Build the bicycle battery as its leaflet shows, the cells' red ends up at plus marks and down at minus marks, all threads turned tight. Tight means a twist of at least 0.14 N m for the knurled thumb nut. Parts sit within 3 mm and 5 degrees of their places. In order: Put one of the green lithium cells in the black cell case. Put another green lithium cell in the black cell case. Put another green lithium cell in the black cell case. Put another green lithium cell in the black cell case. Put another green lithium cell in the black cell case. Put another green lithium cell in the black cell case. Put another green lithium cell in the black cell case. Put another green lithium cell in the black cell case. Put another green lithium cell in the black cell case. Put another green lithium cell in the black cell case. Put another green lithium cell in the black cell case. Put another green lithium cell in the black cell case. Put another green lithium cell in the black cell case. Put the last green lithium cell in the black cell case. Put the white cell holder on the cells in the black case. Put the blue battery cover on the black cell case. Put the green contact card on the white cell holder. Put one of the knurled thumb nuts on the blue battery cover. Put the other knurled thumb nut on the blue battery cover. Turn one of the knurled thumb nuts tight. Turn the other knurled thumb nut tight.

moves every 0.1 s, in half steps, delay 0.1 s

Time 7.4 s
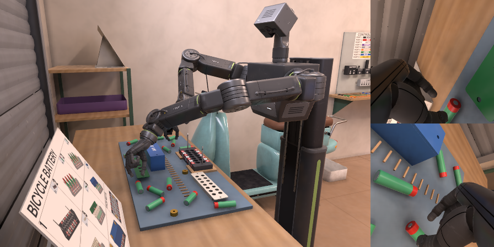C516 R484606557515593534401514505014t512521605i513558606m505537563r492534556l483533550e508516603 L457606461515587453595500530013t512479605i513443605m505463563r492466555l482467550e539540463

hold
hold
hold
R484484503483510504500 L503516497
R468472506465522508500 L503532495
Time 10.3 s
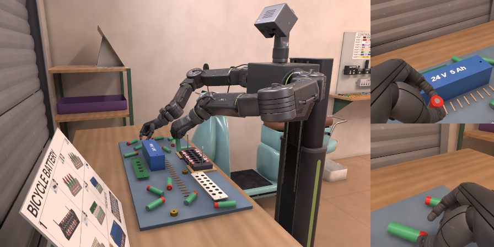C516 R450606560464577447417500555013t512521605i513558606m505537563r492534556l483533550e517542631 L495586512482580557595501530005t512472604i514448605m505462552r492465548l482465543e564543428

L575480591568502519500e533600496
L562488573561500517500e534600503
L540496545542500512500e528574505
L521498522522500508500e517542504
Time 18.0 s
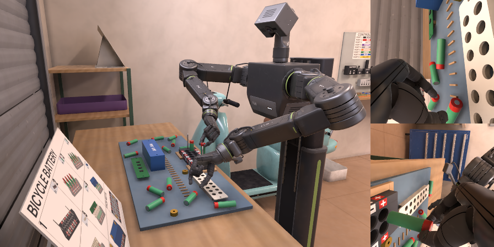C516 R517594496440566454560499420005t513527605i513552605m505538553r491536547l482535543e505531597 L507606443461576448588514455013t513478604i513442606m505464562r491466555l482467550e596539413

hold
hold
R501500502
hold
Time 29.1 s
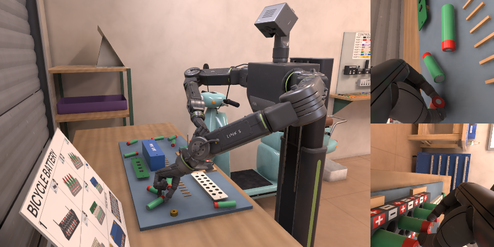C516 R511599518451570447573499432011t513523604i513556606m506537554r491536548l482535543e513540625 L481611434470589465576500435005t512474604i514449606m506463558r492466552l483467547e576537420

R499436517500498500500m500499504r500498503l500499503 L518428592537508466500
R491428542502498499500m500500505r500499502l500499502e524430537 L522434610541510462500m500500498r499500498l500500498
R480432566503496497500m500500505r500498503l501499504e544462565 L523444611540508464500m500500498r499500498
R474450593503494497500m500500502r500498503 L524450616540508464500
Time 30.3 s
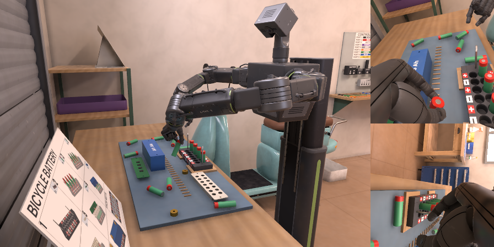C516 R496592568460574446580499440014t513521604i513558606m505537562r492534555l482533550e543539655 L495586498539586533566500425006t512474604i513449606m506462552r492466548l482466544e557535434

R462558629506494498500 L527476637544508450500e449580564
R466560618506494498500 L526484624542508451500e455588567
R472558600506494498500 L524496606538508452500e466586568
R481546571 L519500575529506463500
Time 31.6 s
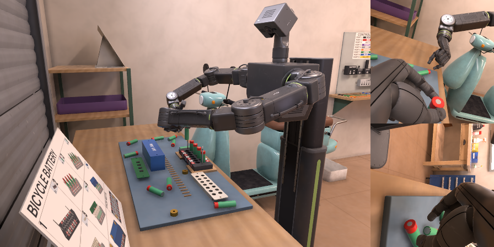C516 R488606594464576447583500444014t513521604i513558606m505537562r492534555l482533550e544541656 L500583526569550552560500420006t512474604i513449606m506462552r492466548l482466544e548554449

L504544499
L504554499
L504554499t503482494r500499499l500499499
L502548499
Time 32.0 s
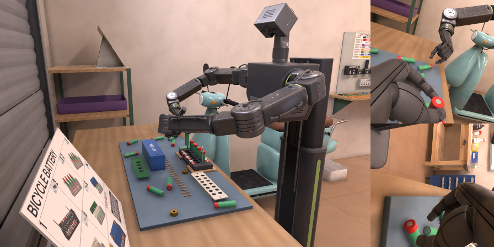C516 R488606594464577447583500444014t513521604i513558606m505537562r492534555l482533550e544541656 L501591526569551552560499420006t512474604i513449606m506462552r492466548l482466544e548559451

L503538500t502486496i502514495
L503532497t501495499i501505499l500501500
L504528499t499500500i500499500r500501501l500501501
L503520497498500501500t500501500i500499500
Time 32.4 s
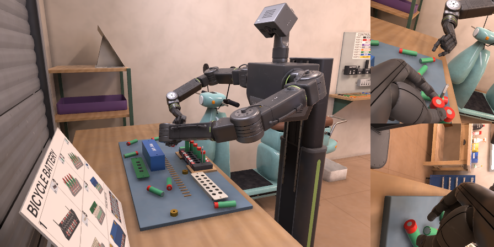C516 R488606594464577447583500444014t513521604i513558606m505537562r492534555l482533550e544541656 L501598526569551552560499420007t513475605i513448606m506462552r492465547l482466543e549562453

Lt500502500i500498500
L502496499t500502500i500498500
R502502499 L503486500
R499516496 L504458502495502507500t500502500i499496500m500501502r500500502l501500501e494468490
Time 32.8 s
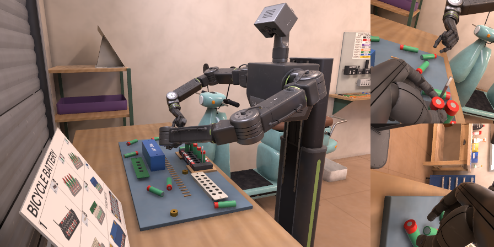C516 R488606594464577447583500444014t513521604i513558606m505537562r492534555l482533550e544541656 L500600526569551551560499420010t512477605i513446606m506462552r492466548l481466544e549562453

R498530491500498500500 L505432506489504515500m500501505l500500503e492446481
R498540491 L509420514476510528500r500500504e485420482
R498538491t500503500i500496500 L512426524468514540500i500500499
R500526494t500505500i500494500 L517448533462518551500m500500502l501501503
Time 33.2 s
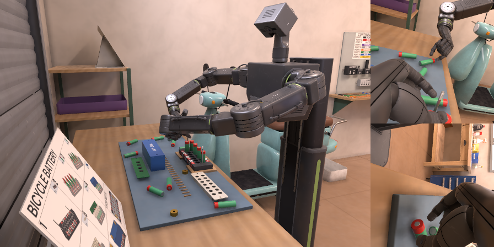C516 R487612593465576446584500445014t513521604i513557606m505537562r492534555l482533550e541542654 L501590528565563544557498418013t512478605i512442606m506463557r492466551l481466546e547550449

R502510496503500500500i500494500 L518470537461518554500r500500502
Rt500504500i501494500 L522492539461518556500m500500502l501501502
R502498499500500500500t500502499i500496499 L522504539462518558500r500500502l500500501e487424519
R502498499500500500500t501509497i502490496m500500498r500500499l500500499 L522514539464518559500m499500502r500500502l500500501e485426529
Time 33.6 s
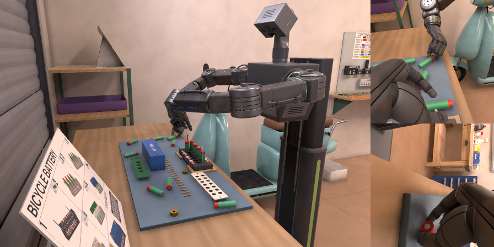C516 R487614592465577447584500445008t513524605i513552606m505537562r492534555l482533550e540543653 L503586534543588519549495413013t512479605i512443605m506463559r492466554l482468549e545537451

Rt502516495i503484494m500500497r500500497l501500498 L521520540465520558500e484422540
Rt502519494i503483493 L524528540465520558500m500500502e486424546
R503494497m500500497r500500498l501501498 L524532540467518560500m500500502
R503474495504504499500r500500498l501500498 L524540537468518561500
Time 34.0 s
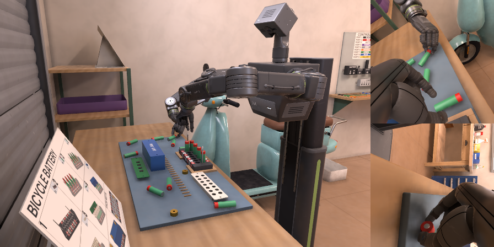C516 R487614592465577447584500445006t513526604i514551605m505537560r492533553l483533548e540543653 L505590540510599495541491409013t512479605i512442605m505463561r492466555l482467550e542523458

R504450486509508495500m500500497r500500498l500500498 L524544537469518560500
R509432461521518485500r500500498l500500498 L525548536471520561500m500500501
R516426432532528473500e485474494 L524550535472520563500
R519426408538536465500m500500498r500500498l500500498e462470477 L520552533475520566500e475568558
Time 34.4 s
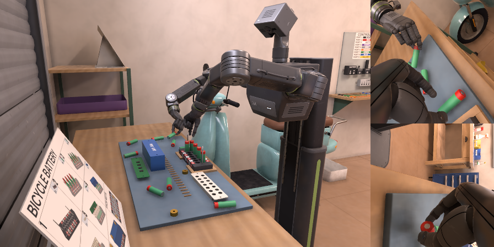C516 R488606589466583455580500440006t513526604i514551605m505537556r492533551l482533545e541540654 L508599546473594477535487407013t512479605i512442605m505464562r492466555l482467550e539519470

R519430395540538461500 L516552528478518561500e478598542
R521436391540538458500 L511536519485510544500e486588520
R521440388538538455500m500500498r500501499l500501499 Le493548511
R522442387534538453500
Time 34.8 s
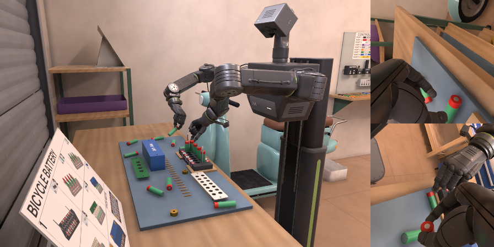C516 R491595572481597484564500423006t513526604i514551605m505537555r492533549l482533544e529533646 L509606550443577471530486406013t512479605i512442605m505464562r492466555l482467550e536532476

R522444387530538451500 L504500499500500503500
R521448388528538450500
R521452388524540448500m500501499r500501499l500501499 L503498497
R521458388521540448500
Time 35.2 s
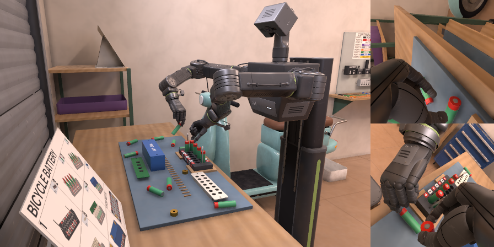C516 R495586553509599505545500411006t513526604i514551605m505537553r492534548l482534543e516527629 L510606551442576470530486406013t512479605i512442605m505464562r492466555l482467550e536533476

R521462391519538448500e451488402 L502498499
R520468394516538445500e460492406
R519474395513538444500t502518494r499501499e467516418
R518484401508540444500e473548434
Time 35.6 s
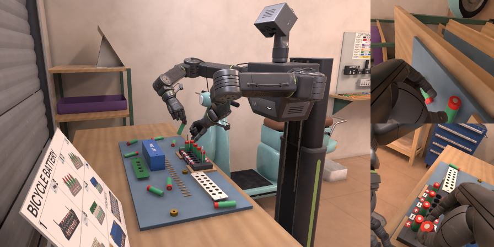C516 R499579535542590511523501403006t513526604i514551605m505538552r492535547l482535542e509526613 L509606551442576470530486406013t512479605i512442605m505464562r492466555l482467550e536533476

R518496406505538444500e479576447
R515518425501536449500e486592459
R510536444499530456500e495594473
R507534468498520473500e501566489
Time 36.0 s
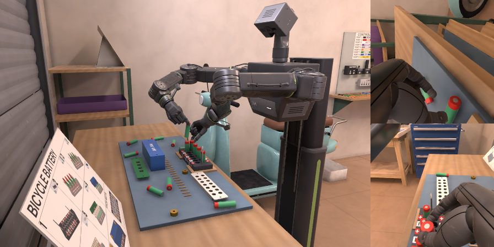C516 R503579519570571502502501400006t513526604i514551605m505538552r491536547l482535542e506539605 L509606550442576470530486406013t512479605i512442605m505464562r492466555l482467550e536533476

Re502536496
hold
R503500500500502500500
R503500500
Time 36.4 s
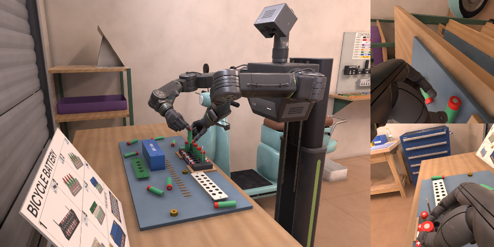C516 R504582516576564496495500400006t513526604i514551605m505538552r491536547l482535542e506544604 L509606551442576470530486406013t512479605i512442605m505464562r492466555l482467550e536533476

hold
hold
hold
L503498497
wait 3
R503508497t503518494i502484494
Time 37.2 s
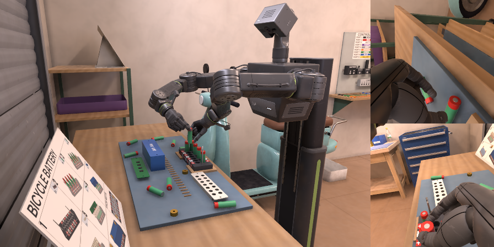C516 R504582516576564496495500400006t513526604i514551605m505538552r491536547l482535542e506544604 L509606550442576470530486406013t512479605i512442605m505464562r492466555l482467550e536533476

R505518496
R505534496
R505544496
R504552499
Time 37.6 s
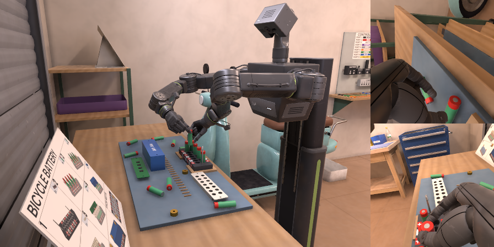C516 R504586516576564496495500400006t514526604i513551605m505538552r491536547l482535542e506547604 L509606550442576470530486406013t512479605i512442605m505464562r492466555l482467550e536533476

R503552500 L502500499
R503546500
R503538500t501513496i502487496
R504532499t501505499i501496499e500512487
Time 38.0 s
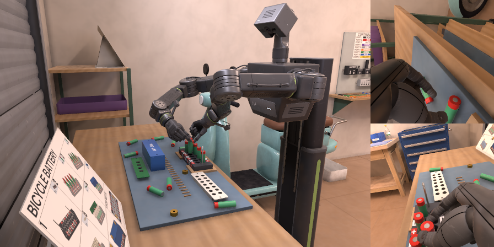C516 R504595516577564496495500400006t514526604i513551605m505538552r491536547l482535542e507551602 L509606550442576470530486406013t512479605i512442605m505464562r492466555l482467550e536533476

R503528497t500499500i500501500
R502520499502500499500
R502508499t501498500i500501500
R503498500t501498500i500502500
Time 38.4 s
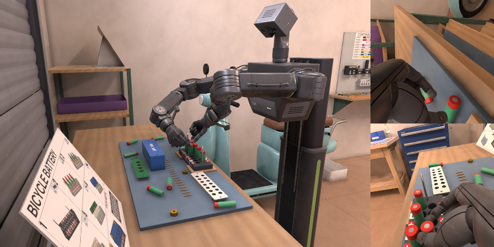C516 R504600515577564496495500400009t513524605i513553606m505538552r491536547l482535542e507553601 L509606550442576470530486406013t512479605i512442605m505464562r492466555l482467550e536533476

R503486500500498503500 L502500499
R502456506501494510500t500497500i500504500m500500501r500500501l500500501 L500514497e501528492
R500428516500490518500t499498500m500499504r500499503l501498502 L496530495500498500500e503554485
R496416542500478534500m500500505r501497504l500499503 L495540494e506572482
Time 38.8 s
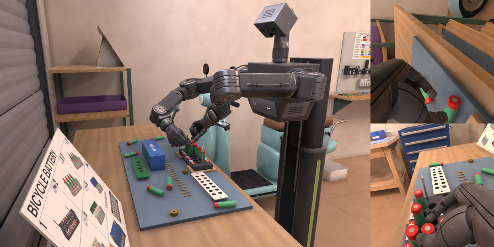C516 R504596516575566498497500400013t514521605i513556606m505538553r491536547l481535543e507549603 L509608550442576470530486406013t512479605i512442605m505464562r492466555l482467550e536537475

R493424569499468548500t499500500m500500505r500499505l501498503e505440553 L492538494t500497500i500502500e509570482
R489448593495462556500l500499504e514454566 L497526497t500495500i500504500
R488472607491458560500r500499503e523468577 L499512498500500503500t500495500
R486492614488458560500m500500502r500500502l500500502e534476589 L502502499t500495500i500504500
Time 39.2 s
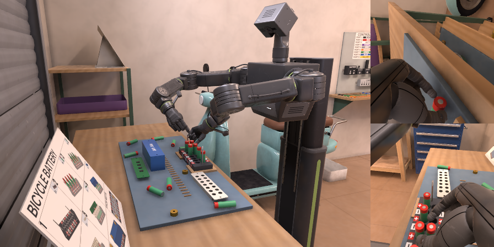C516 R501585529553585508514500401014t513521605i513558606m505537558r491534553l482533547e509540615 L508614549442576470531486406009t512476605i512445605m505464562r492466555l482467550e537546473

R486506617485458560500r500500502l501500501e543484594 L502500499500500500500t500501500i500504500
R486518619482458560500m500500502l501500501e554498598 Lt501497499i501503499
R484526621478458558500r500500501l500500501e564506600 L503500497500500500500t502489497i502509497m500500498r500500498l500500499
R485534622474458556500m500500501l500500501e576510603 L503500497500500500500t502482494i502515495m500500497l501500498
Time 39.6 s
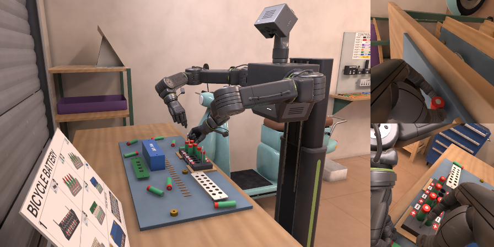C516 R497586549517598506538500408014t513521605i513558606m505537560r492534555l482532549e518538632 L508614550442576470531486406007t512474605i513446605m505464562r492466555l482467550e537546472

R485540622470458554500m500500501 L504496499t502485495i502514496r500500497
R485542622467458551500 L502472499500500497500t502484494i503515494m500500497l501500498
R483546622464458551500 L500442497502498496500t502487495i503514495r500500498l500500498
R484550621462458548500m500499501 L499404490505494488500t501492498i501509497m500500497r500500498l500500498
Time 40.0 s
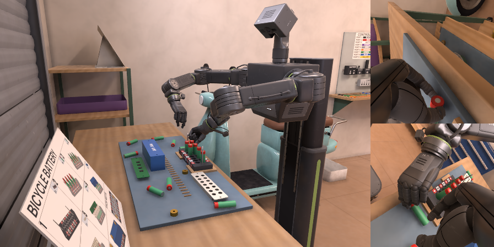C516 R493594570485598487560499420014t513521605i513558606m505537561r492534555l482532550e534541649 L508612549442576470531486406004t513472604i514447605m505463559r492466552l483467547e537543472

R483554616459460545500 L500380482510488478500t501494498i500507498r500500498l500500498e507414465
R486556604457460542500 L497370466516480466500t501492498i500508498m500500497r500500498
R487554587459464538500 L496376451522474455500t501489497i501510497r500500498l500499498
R491538555471474527500 L495394441527472448500t501487496i502512496m500500498r500499498
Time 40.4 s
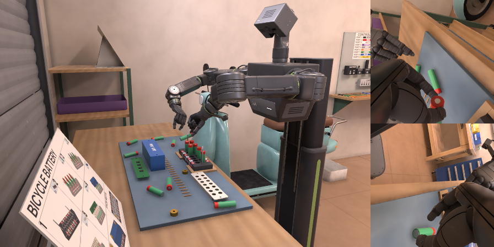C516 R489603589467584457578499438014t513521605i513558606m505536562r492534555l482532550e544542656 L508592546456585471537487408005t513473604i513447605m505463555r492466550l482467545e540529463

R495518525 L494414434531470447500t501486495i502514495m500499498
L493434430534470448500t502484495i503515495l500499499
L493450427537468448500t502484494i503516494r499499499
L495464426538468449500
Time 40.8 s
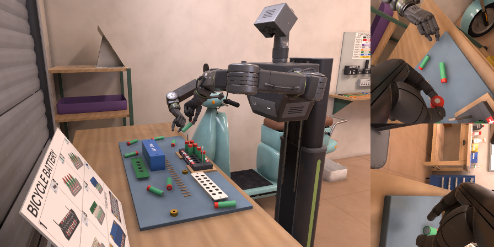C516 R488606594464576446583500445014t513521605i513558606m505536562r492534555l482532550e545542656 L507578535489598484549491413005t512472604i514447605m505462553r492466548l482466544e546527449

L495476426540468451500l500499499
L496486424542470454500
L495494423544470455500r500499499
L496502424545470457500e552554443
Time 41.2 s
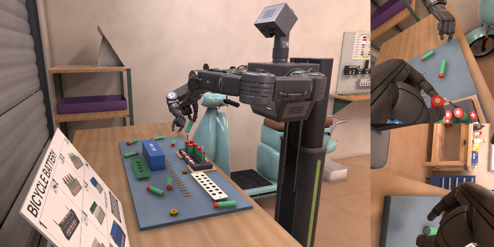C516 R488606594464577447583500445014t513521605i513558606m505536562r492534555l482532550e545542656 L507574523519598509563495422005t512472604i514447605m505462553r491465548l482465543e555535436

L498508426546468458500e554556449
L499518428547468460500e555556454
L500528429548470464500t502487496i501514495
L501538439548472467500t502489497i501512496
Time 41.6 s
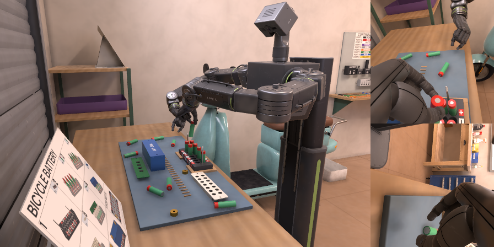C516 R488606594464577447583500444014t513521605i513558606m505536562r492534555l482532550e545543656 L507576511538583541576498434005t512472604i514447605m505462553r491464547l482465542e565545427

L501544452542474472500t502487496i502514495
L503536469529482481500t502488496i502512496
Lt501493498i501506498
R503500500 L502504496
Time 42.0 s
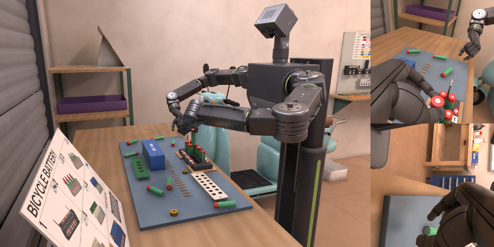C516 R488606594464577447583500445014t513521605i513558606m505536562r492534555l482532550e545543656 L507582504542565564584500445005t513473604i513447605m506462553r491464547l482465542e572553424

hold
Lt501494498l500500501
L503500500
L504506499497500505500
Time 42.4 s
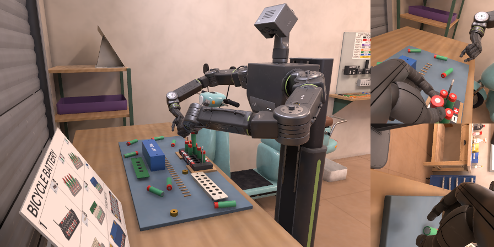C516 R488606594464577447583500445014t513521605i513558606m505536562r492534555l482532550e545543656 L507582504542564564584500446006t513473604i513446605m506462553r491464547l482465543e572554424

L507516499495500510500
L507532499495500510500
L504546499
L502552499
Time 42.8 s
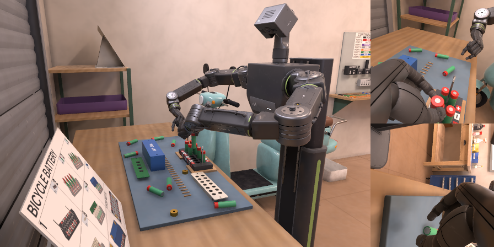C516 R488606594464577447583500445014t513521605i513558606m505536562r492534555l482532550e545543656 L508586504539568563584502446006t513473604i513446605m506462553r491464547l481465543e573555424

L502554499
L504546499
L504540499t501495499i501505499
L504534499t500498500i500502500e498510507
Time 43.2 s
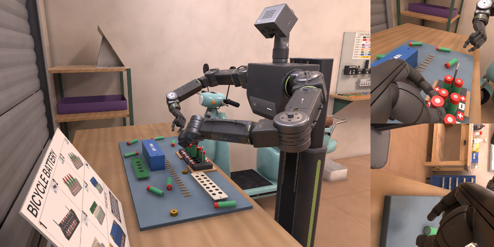C516 R488606594464577447583500445014t513521605i513558606m505536562r492534555l482532550e545543656 L507595504539568562584502446006t513473604i513446605m506462553r491464547l481465543e573560426

L502530499498500501500t500501500i500499500
Lt500501500i500499500
Lt500502500i500498500
L503496500i500499500
